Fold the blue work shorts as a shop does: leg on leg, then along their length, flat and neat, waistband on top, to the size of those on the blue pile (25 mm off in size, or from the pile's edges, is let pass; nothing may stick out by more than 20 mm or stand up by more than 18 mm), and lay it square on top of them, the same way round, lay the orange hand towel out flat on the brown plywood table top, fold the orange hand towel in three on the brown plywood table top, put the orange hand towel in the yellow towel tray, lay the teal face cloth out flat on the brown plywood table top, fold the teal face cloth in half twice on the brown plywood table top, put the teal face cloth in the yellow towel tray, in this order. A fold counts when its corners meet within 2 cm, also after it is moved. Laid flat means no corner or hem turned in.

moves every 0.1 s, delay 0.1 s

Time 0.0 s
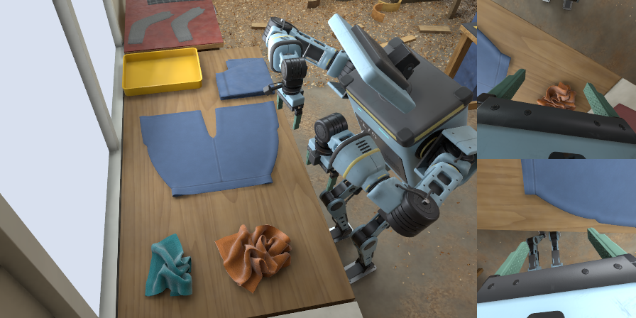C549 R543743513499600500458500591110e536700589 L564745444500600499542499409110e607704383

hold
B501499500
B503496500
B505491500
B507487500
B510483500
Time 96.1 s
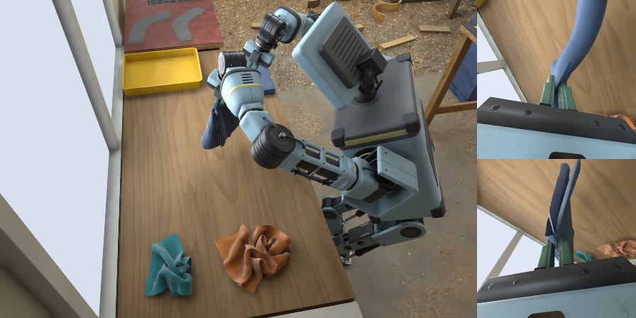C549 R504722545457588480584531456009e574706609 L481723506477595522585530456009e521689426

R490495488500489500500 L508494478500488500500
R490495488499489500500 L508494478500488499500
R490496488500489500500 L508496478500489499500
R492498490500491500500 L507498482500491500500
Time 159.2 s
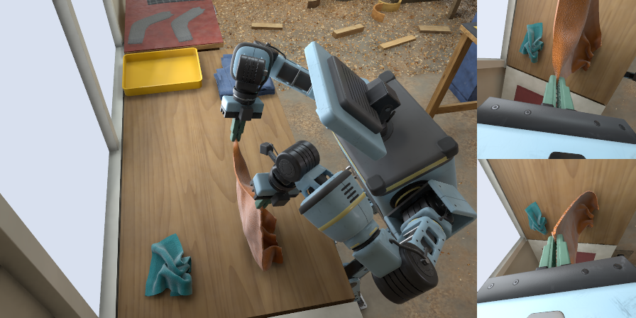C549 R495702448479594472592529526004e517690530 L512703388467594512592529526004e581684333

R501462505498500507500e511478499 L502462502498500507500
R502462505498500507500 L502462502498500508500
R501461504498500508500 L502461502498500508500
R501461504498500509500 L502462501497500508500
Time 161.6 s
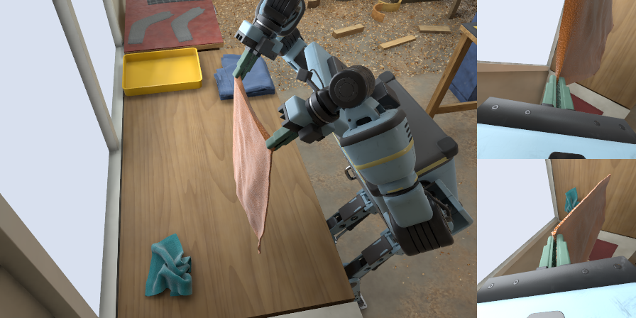C549 R497652454448577463576562521004e532667526 L515653391437577503576561521004e587664348

hold
hold
hold
hold
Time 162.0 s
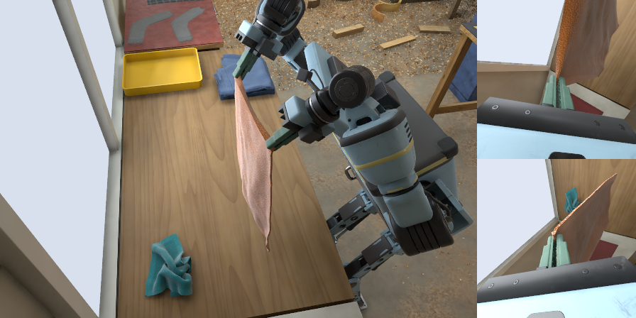C549 R497652454448577463576562522004e532667526 L515653391437577503576561521004e587664348

hold
hold
hold
hold
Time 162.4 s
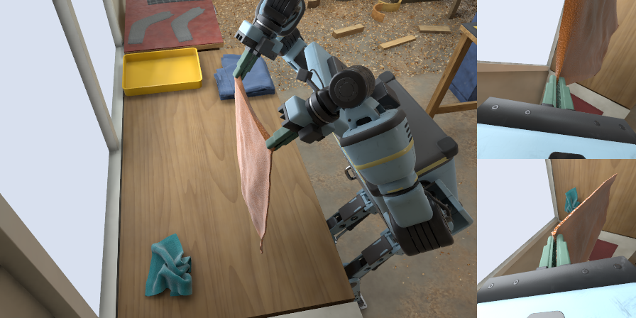C549 R497652454448577463576562522004e532667526 L515653391437577503576561521004e587664348

hold
hold
hold
hold
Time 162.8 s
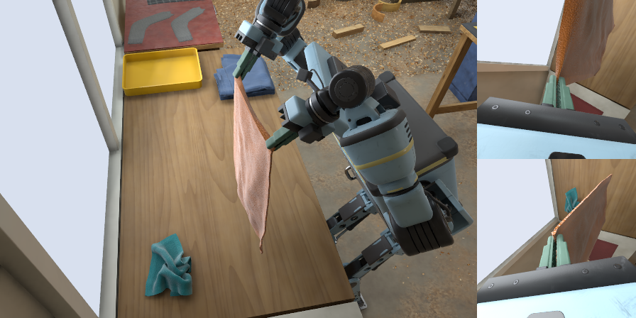C549 R497652454448577463576562522004e532667526 L515653391437577503576561521004e587664348

hold
hold
hold
hold
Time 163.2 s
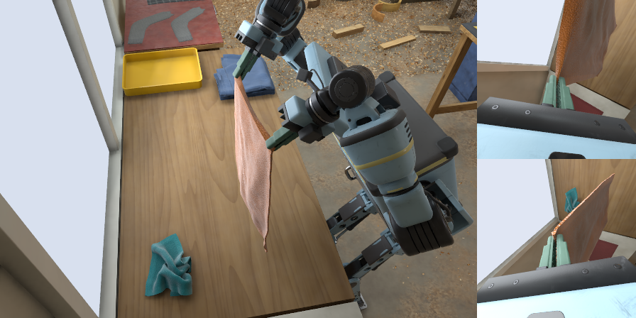C549 R497652454448577463576562521004e532667526 L515653391437577503576561521004e587664348

hold
hold
hold
hold
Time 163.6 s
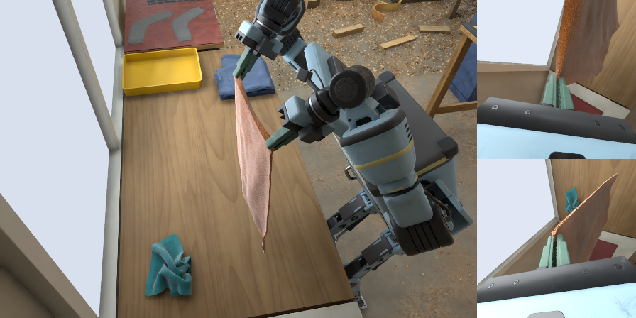C549 R497652454448577463576562521004e532667526 L515653391437577503576561521004e587664348

hold
hold
hold
hold
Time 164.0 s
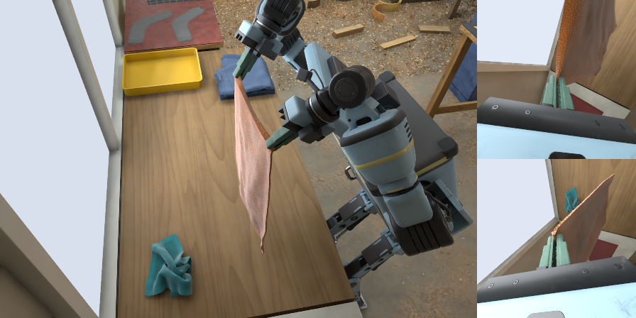C549 R497652454448577463576562521004e532667526 L515653391437577503576561521004e587664348

hold
hold
hold
hold
B497497499
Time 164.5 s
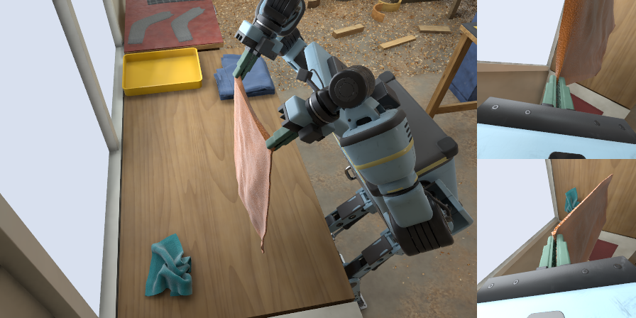C549 R497652454448577463576562521004e532667526 L515653391437577503576561521004e587664348

B492492498
B486487497
B481482496
B476478495
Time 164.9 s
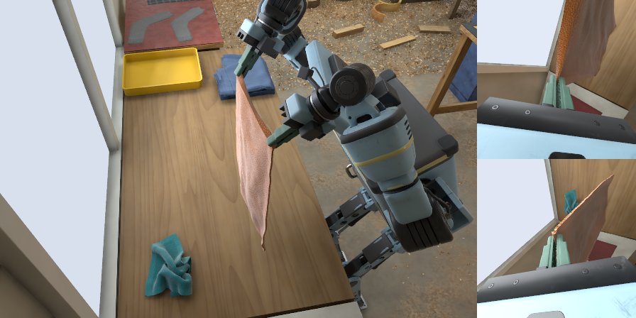C549 R499653458448577464576561521004e535667530 L517654395437578504576561521004e589664352

B472474495
B468471494
B466468493
L501499501 B463466492
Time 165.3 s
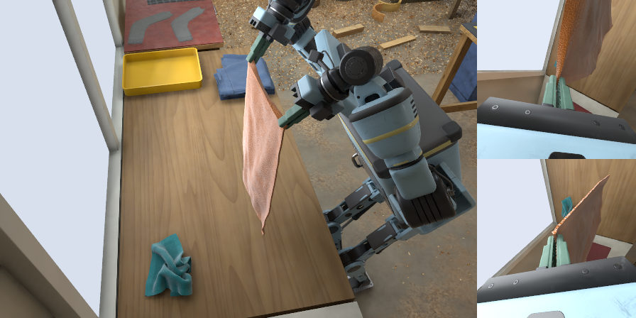C549 R508653474447577464576562520004e544667546 L524653411437578505577561520004e596664366

B461464492
B461464492
B461463492
B462464492
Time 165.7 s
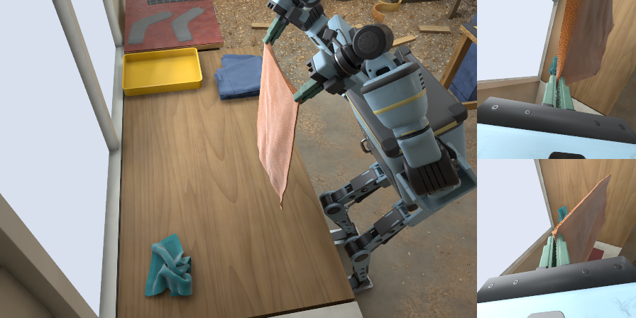C549 R520652497446577465577562518004e558667567 L535653433437577506577561518004e605664387

B463466492
B466468493
B468470494
B472474494
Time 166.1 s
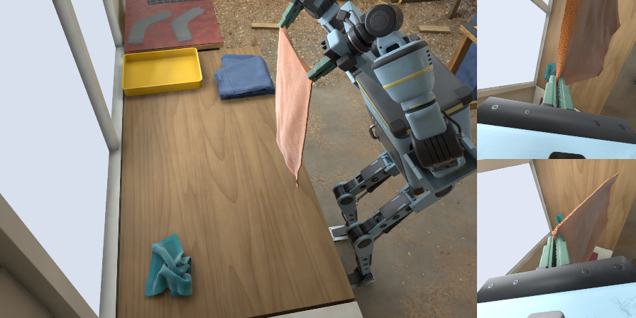C549 R533652518445577467577562516004e572667588 L546653454437577508577561516004e615664406

B476478495
B481482496
B485486497
B491491498
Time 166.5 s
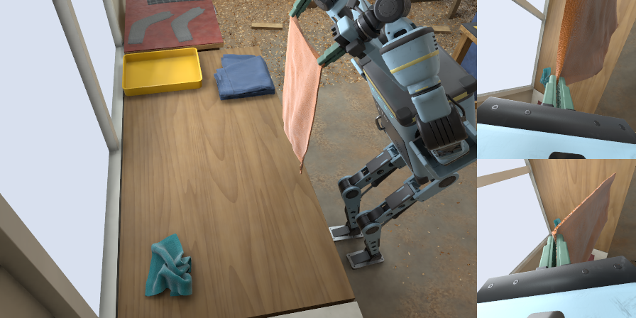C549 R541652533445577467577562515004e582667601 L554653468437577509578561515004e622664419

hold
hold
hold
hold
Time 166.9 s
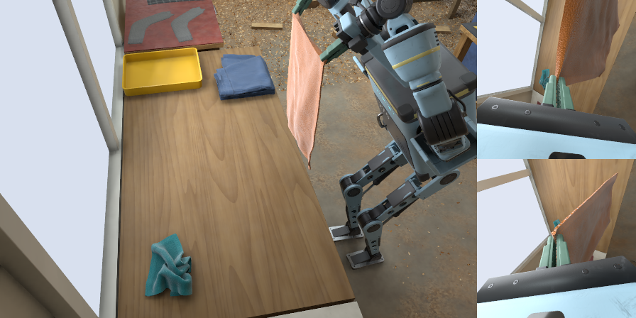C549 R543652536445577468577562515004e584667604 L556653471437577509578561515004e623664422

hold
hold
hold
hold
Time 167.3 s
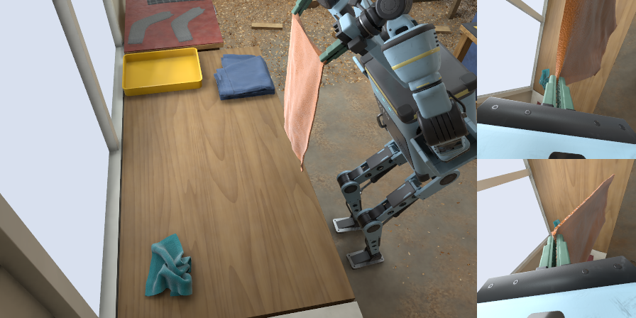C549 R543652536445577468577562515004e584667604 L556653471437577509578561515004e623664422

hold
hold
hold
hold
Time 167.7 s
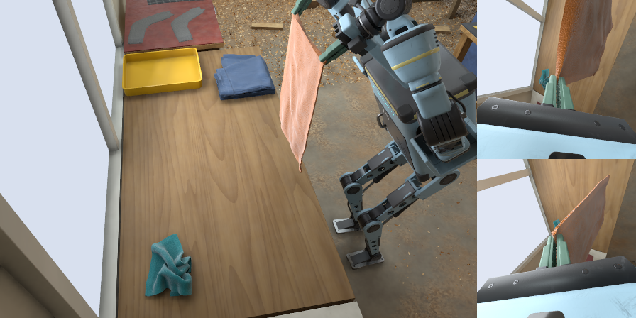C549 R543652535445577468577562515004e584667604 L555653471437577509578561515004e623664422

hold
hold
hold
hold
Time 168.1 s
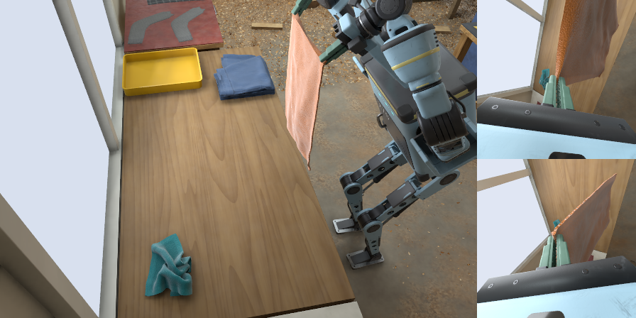C549 R543652535445577468577562515004e584667604 L555653471437577509578561515004e623664422

hold
hold
hold
hold
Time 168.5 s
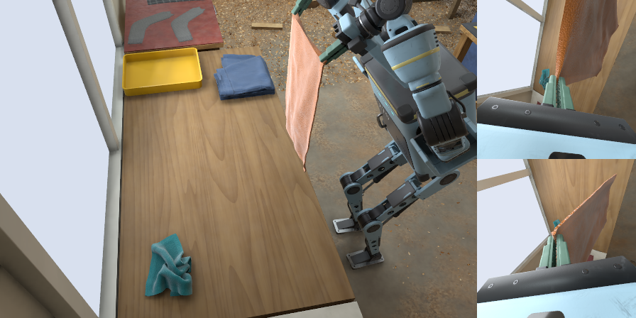C549 R543652535445577468577562515004e584667604 L555653471437577509578561515004e623664422

hold
hold
hold
hold
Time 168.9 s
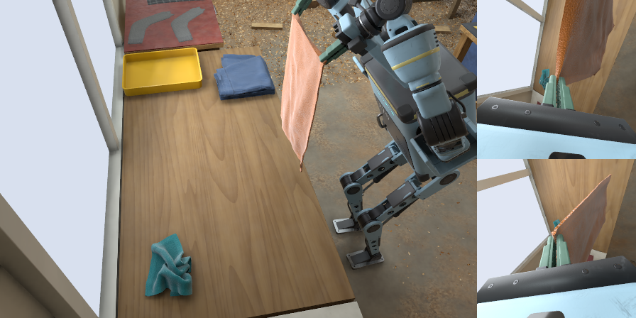C549 R543652535445577468577562515004e584667604 L555653471437577509578561515004e623664422

hold
hold
hold
hold
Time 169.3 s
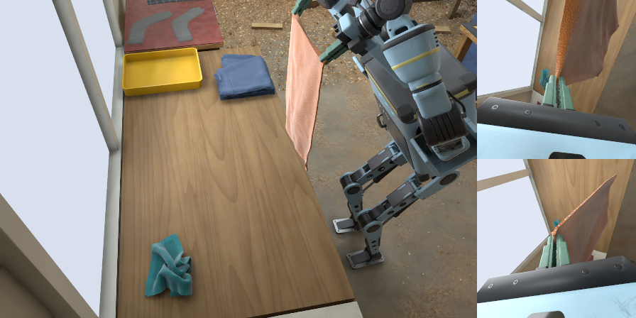C549 R543652535445577468577562515004e584667604 L555653471437577509578561515004e623664422

hold
hold
hold
hold
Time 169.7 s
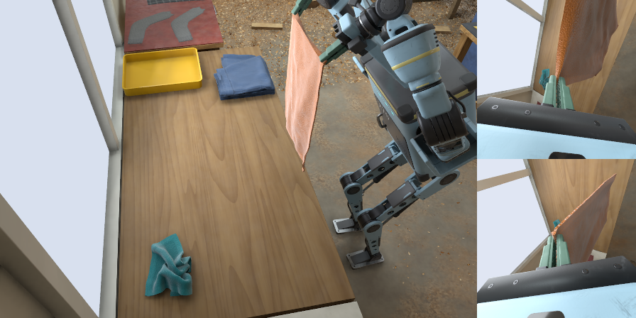C549 R543652535445577468577562515004e584667604 L555653471437577509578561515004e623664422

hold
hold
hold
hold
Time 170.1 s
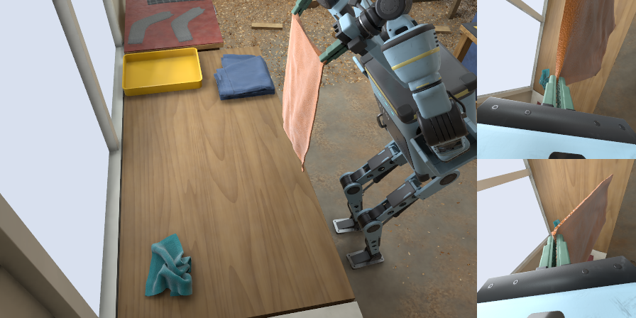C549 R543652535445577468577562515004e584667604 L555653471437577509578561515004e623664422

hold
hold
hold
hold
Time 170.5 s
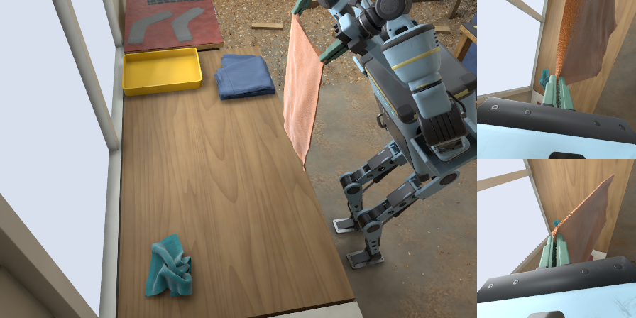C549 R543652535445577468577562515004e584667604 L555653471437577509578561515004e623664422

hold
hold
hold
R505502499501500497500 L506502499501500497500
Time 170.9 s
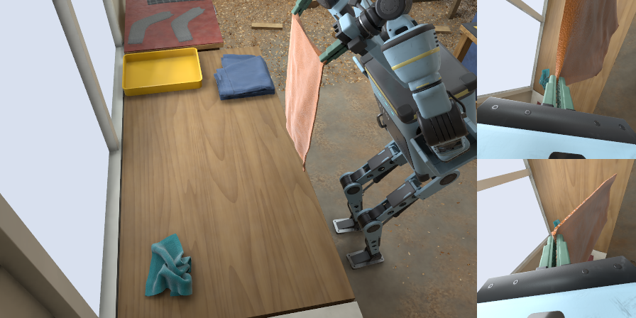C549 R543652535445577468577562515004e584667604 L555653471437577509578561515004e623664422

R511506498502500493500 L512506499501500493500
R517511497502500489500 L518511497502499489500
R520515497503499486500 L522515497503499486500
R521519498504499484500 L523519498503500484500
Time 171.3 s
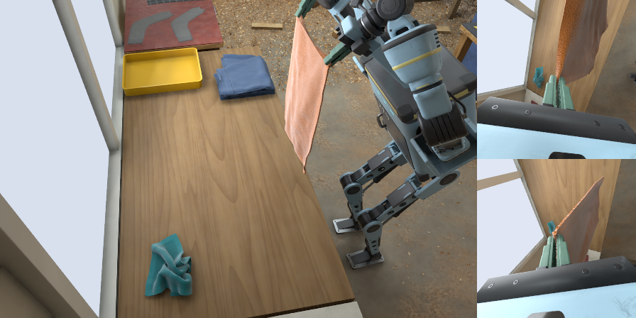C549 R547655535453582469583554516004e584667603 L560656471445583510583553517004e624664421

R520522498504499483500 L523522499503500483500
R519523500503500484500 L521523500503499484500
R518525501503500484500 L519525501503499485500
R517529502503499487500e493511508 L517529502503499487500
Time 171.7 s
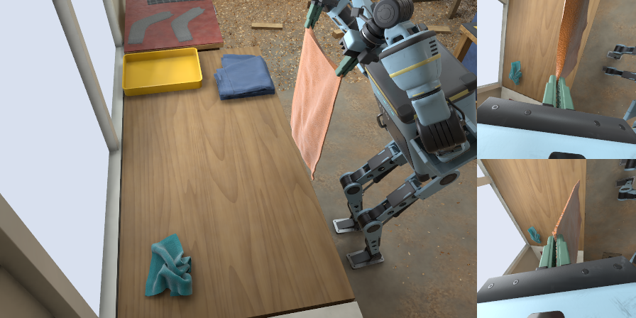C549 R556664534474593473593532520004e581669601 L570665470465593514593532520004e623667418

R516533502502499489500 L515533502502500489500
R515536503502500491500 L514536502502500491500e500516483
R513540503502500491500 L513540502502500491500e501517482
R511541502502500491500 L511541502502500491500
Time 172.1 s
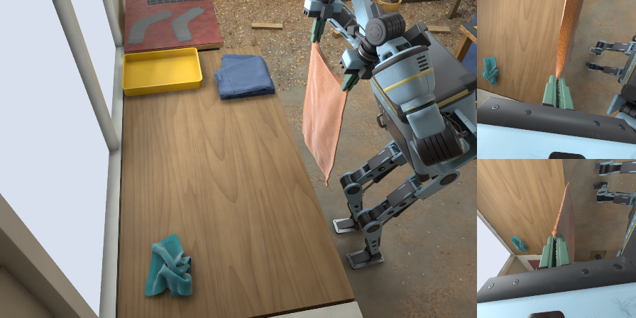C549 R563678535489597476597516521004e577675606 L577679471481597517596516521004e622674412

R508540501502500491500 L507540501502500491500
R502538500501500493500 L501538499502500494500
R496536499 L496536498501500497500
R491534497 L490534497
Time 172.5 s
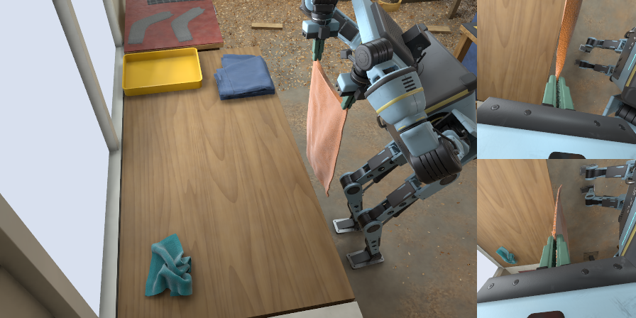C549 R566696535501598479598504521004e573685611 L580697471492598520598504521004e621682405

R486534496501500499500e493516504 L485534496500500499500e496515493
R481534495e493516502 L481534495e495515495
R478534495500500499500e493517500 L478534494500500499500e493516496
R477533494500500499500 L476533494
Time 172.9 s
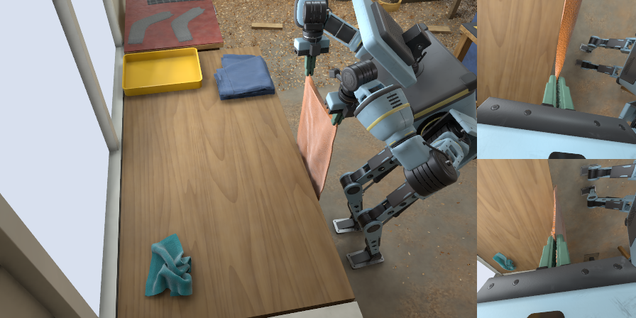C549 R560711533502598479598502521004e570692612 L574712470493598520598503521004e619689402

R476533494500500499500 L475532494500500499500
R476533494 L476533494
R477532495500500499500 L477532494501500499500
R479532495 L478533495
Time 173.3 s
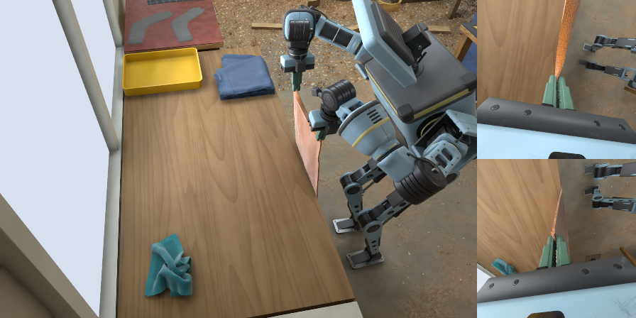C549 R549726531504598480598501521004e566701611 L563726467495598520598501521004e614697402

R479533495500500499500 L479532495500500499500
R479532496500500498500 L479532496500500498500e491513504
R479532496501500498500 L479532496e491511505
R479532495501500498500 L479532495500500498500
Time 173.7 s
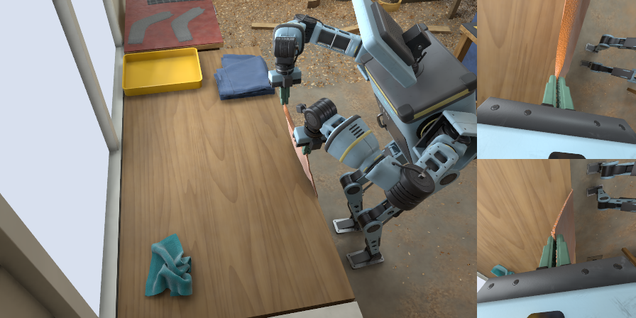C549 R540740529506598480598499521004e563709609 L554741465497598521598498521004e610704403

R479531495500500498500 L478531495
R478532496500501498500 L478532495501500498500
R478532495e495513487 L478531495501500498500
R478531495501500499500e496512486 L478532495500500498500
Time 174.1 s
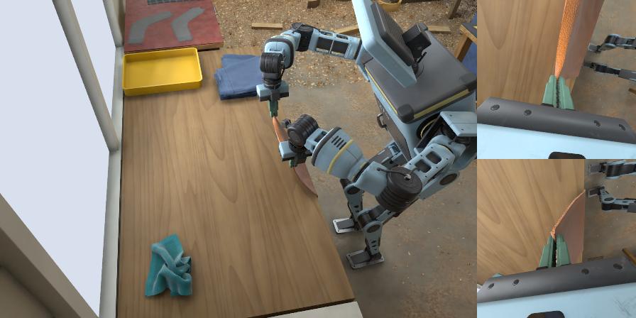C549 R531754527509598480598495521004e561716604 L544755463500598521598496521004e606711405

R478531495501500498500e496513483 L477532495500499498500
R478530495500500498500e496513481 L477530495
R477531495500500498500 L477530495500500499500
R477531495 L477530495500500498500
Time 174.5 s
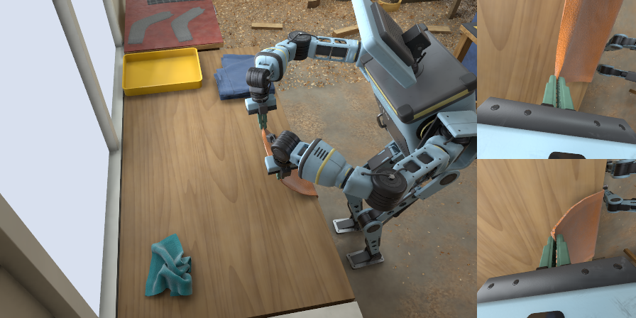C549 R521768525512598481597492521004e559721597 L535769461503598522597493521004e600717411

R478530495501500499500 L478530495
R482523496 L482524496500500499500
R487516497500500499500 L487517497
R493508499 L493508499
